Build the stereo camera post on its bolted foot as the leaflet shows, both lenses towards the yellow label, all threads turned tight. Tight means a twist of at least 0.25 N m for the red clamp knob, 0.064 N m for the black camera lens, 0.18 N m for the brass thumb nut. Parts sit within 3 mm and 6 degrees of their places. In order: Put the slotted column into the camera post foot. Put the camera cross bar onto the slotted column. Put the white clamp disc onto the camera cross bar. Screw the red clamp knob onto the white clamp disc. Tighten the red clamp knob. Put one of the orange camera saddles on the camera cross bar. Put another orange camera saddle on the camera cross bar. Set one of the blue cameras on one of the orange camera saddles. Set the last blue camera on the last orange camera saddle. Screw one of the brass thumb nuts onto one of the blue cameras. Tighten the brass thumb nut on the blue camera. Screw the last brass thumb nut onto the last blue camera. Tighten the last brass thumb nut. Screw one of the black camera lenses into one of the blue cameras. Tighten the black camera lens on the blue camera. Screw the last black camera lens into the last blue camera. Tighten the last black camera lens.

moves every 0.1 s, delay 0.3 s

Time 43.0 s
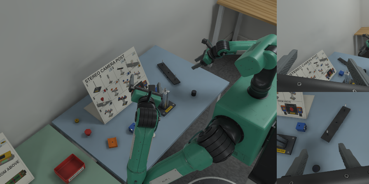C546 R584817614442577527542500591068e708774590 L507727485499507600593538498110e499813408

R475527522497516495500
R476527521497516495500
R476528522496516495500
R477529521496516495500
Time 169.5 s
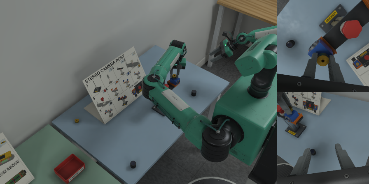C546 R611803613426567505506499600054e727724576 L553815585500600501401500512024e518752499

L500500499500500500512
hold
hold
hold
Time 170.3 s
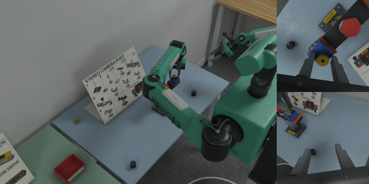C546 R611803613426567505506499600054e727723576 L553816585500600500401500511036e518752499

L500500498500449500500
L501499498500449500500
L500499498500448500500
L500499499500448500500
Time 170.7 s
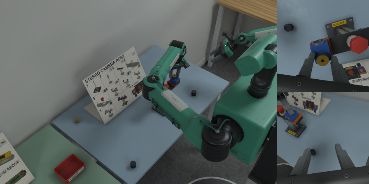C546 R611803613426567505506499600054e727723576 L553816585500600500417500444036e518754499

L500499499501448500500
L501499498501449500500
L500499498500448500500
L500499498500448500500
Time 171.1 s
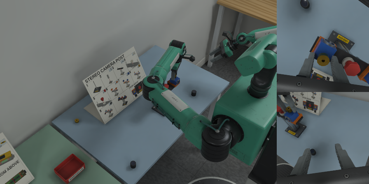C546 R611803613426567505506499600054e727723576 L553816586500600501482501402036e518754499

L500499499500447500500
L500499499500448500500
L500499498500448501500
L500499498500448501500
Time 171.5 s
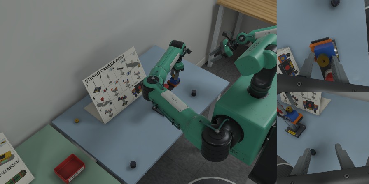C546 R611803613426567505506499600054e727723576 L553816585500600500558500419036e518755499

L500498498501449500500
L500498498501449500500
L500499499500449500500
L501499499500448500500e504506502
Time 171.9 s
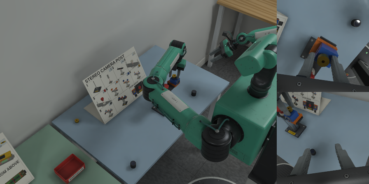C546 R611803613426567505506499600054e727723576 L553816585500600501599500485036e518755498

L501499498500448500500
L500499498500448500500
L499499498500448501500
L500499498500449501500
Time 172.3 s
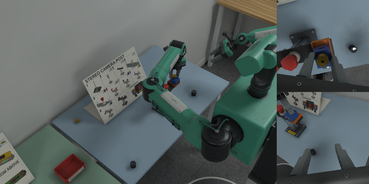C546 R611803613426567505506499600054e727724576 L553816585501600501581499559036e518757498

L501499499500448500500
L501499499500447500500
L500499498500451500500
L500499498501466500500
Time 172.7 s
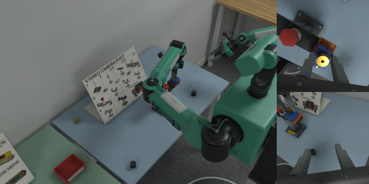C546 R611803613426567505506499600054e727724576 L553816585500600500514500599036e518758498

L500499498501483500500
L500499499500494500500
hold
hold
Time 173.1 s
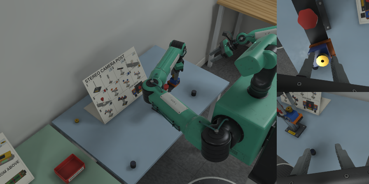C546 R611803613426567505506499600054e727724576 L553816585500600501463499593036e518759498

L500499498500500500476
hold
hold
hold
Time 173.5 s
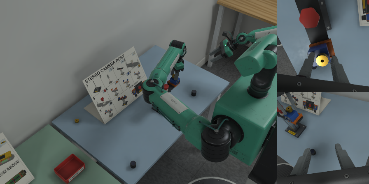C546 R611803613426567505506499600054e727724576 L553816585500600500461500592027e518759498

L500498499500504500500
L500498499501523500500
L499499499501542500500
L499499499500551500500
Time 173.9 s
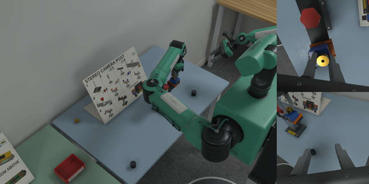C546 R611803613426567505506499600054e727724576 L553816585500600500463500593025e518759498

L499499499500552500500
L499499499500553500500
L499499499500553500500
L499499499501553500500
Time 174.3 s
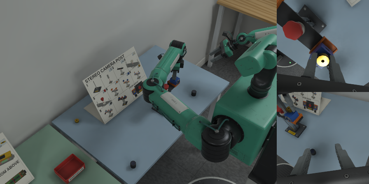C546 R611803613426567505506499600054e727724576 L553816585500600500533500594025e518757498

L499499499501553500500
L500499500500552500500
L500499500500553500500
L500499500501554500500
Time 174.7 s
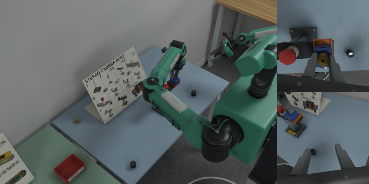C546 R611803613426567505506499600054e727724576 L553816585500600500591500541025e518756498

L500499500501553500500
L500499499500553499500
L500499499500553499500
L500499499500553500500
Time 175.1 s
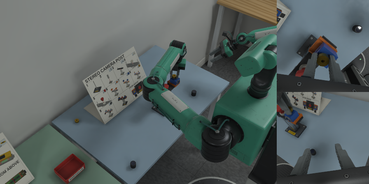C546 R610803613426567505506499600054e727724576 L553816585500600500593500463025e518755499

L500499499500553500500
L500499499500553499500
L500499499500553499500
L500499499500553500500
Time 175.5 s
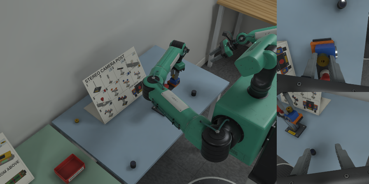C546 R611803613426567505506499600054e727724576 L553816585500600500538500407025e518754499

L500499499500552500500
L500499499500552500500
L500499499500552500500
L500499499500553500500
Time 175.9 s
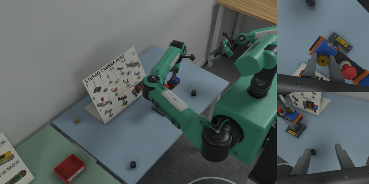C546 R611803613426567505506499600054e727724576 L553816585500600501459500409025e518753499

L500499499500553500500
L500499499500552500500
L500499499500549500500
L500499499500531500500
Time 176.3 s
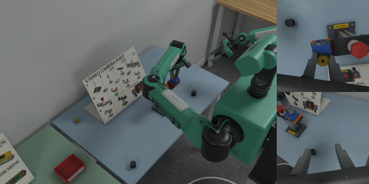C546 R611803613426567505506499600054e727724576 L553816585500600501406500466025e518753499

L500499499500511500500
hold
hold
L500499499500499500511
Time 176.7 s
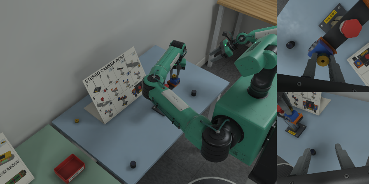C546 R611803613426567505506499600054e727724576 L553816585500600501401500513025e518752499

hold
hold
hold
L500498497500496500500
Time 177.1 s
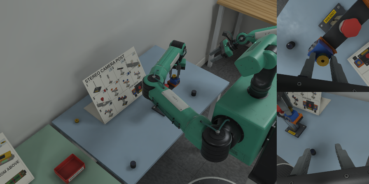C546 R611803613426567505506499600054e727724576 L553816586500600501401500513036e518752499

L500498498500478500500
L500499498500458500500e503504502
L500499498500450500500
L500499499501449500500
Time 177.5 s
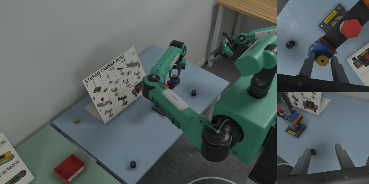C546 R611803613426567505506499600054e727724576 L553816585500600500400500498036e518752499

L500499499501448500500
L500499498500447500500
L500499498500449500500
L501499499500449500500
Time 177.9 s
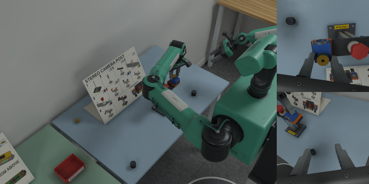C546 R611803613426567505506499600054e727724576 L553816585500600501431501428036e518753499

L500499498500448500500e503506502
L500499498500448500500
L500499498500448500500
L500499498500448501500
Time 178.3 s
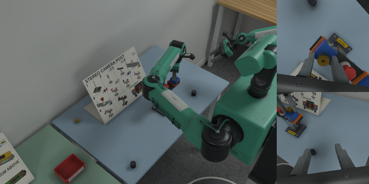C546 R611803613426567505506499600054e727724576 L553816585500600500502500400036e518754499

L501499498501448501500
L501499499501448500500
L500499499500448500500
L499499498500448500500
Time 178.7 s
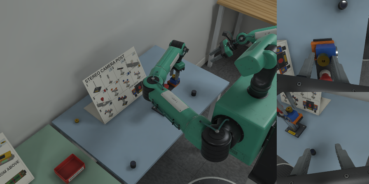C546 R611803613426567505506499600054e727724576 L553816585500600500573500432036e518755499

L500499498500448500500
L500499498500448500500
L501498499500448501500
L501498499500448501500
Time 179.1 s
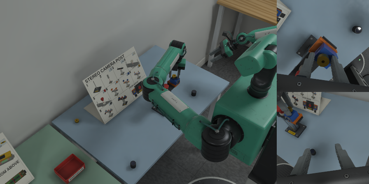C546 R611803613426567505506499600054e727724576 L553816585500600500600500504036e518756498

L500499498501448500500
L500499498501448500500e502507501
L500499498500448500500
L500500498500448500500
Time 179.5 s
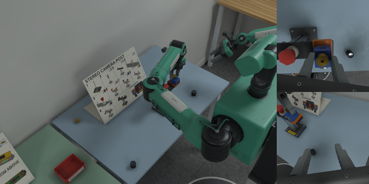C546 R611803613426567505506499600054e727724576 L553816585500600501567499574036e518756498

L500499499500448500500
L500498499500452500500
L500498498500466500500
L500499498500483500500
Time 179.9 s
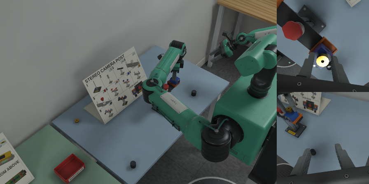C546 R611803613426567505506499600054e727724576 L553816585500600501494499600036e518758498

L500499498500494500500
hold
hold
L500499499500500500476
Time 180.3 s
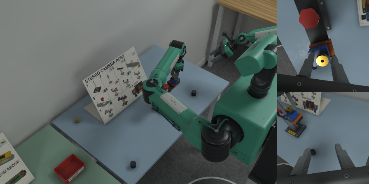C546 R611803613426567505506499600054e727724576 L553816585500600500461500592036e518759498

hold
hold
hold
L499499499501504500500
L499499499501522500500
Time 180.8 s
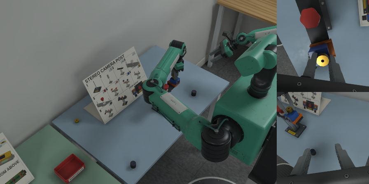C546 R611803613426567505506499600054e727724576 L553816585500600500461500592024e518759498

L499499499500542500500
L499499499500552501500
L499499499500553500500
L499499499500553500500
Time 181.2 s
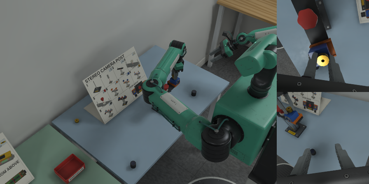C546 R611803613426567505506499600054e727724576 L553816585501600501483500599023e518758498

L499499499500554500500
L499499499501553500500
L499499500501553500500
L499499500500553500500
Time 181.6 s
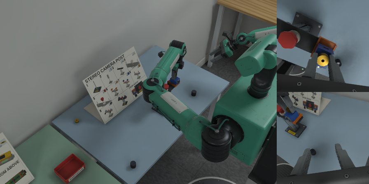C546 R611803613426567505506499600054e727724576 L553816585500600500559500581023e518757499

L500499500500554500500
L500499500501553500500
L500499500501553500500
L500499500501553500500
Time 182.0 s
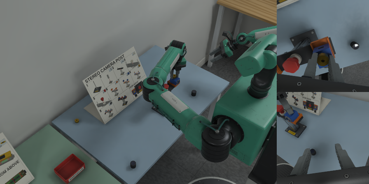C546 R611803613426567505506499600054e727724576 L553816585500600500599500513023e518755499

L500499500500554500500
L500499500500553499500
L500499499500554499500
L500499499500554499500
